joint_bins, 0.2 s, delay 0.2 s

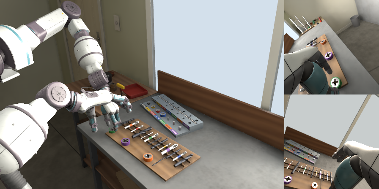R joints 93 34 -73 126 -134 53 -134, 578 162 282, 12 38 -92, 58 72 37, 119, tips 21 -14 152, 30 130 154, 6 130 154. L joints 56 105 -76 134 36 -16 40, 401 428 47, 1 -1 -100, -90 43 -1, 27, tips 21 -25 153, 22 -91 155, 9 -54 93. Torso joints 473. Base. Camera 1068 -556 790, -40 81 -44, 91 42 -5

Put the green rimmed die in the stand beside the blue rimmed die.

128 128 128 128 128 128 128 255 128 128 128 128 128 128 128 128 128 129 127 126 127 126 128 130 58 128 128 128 128 128 128 128 128 128 128 128 128 128
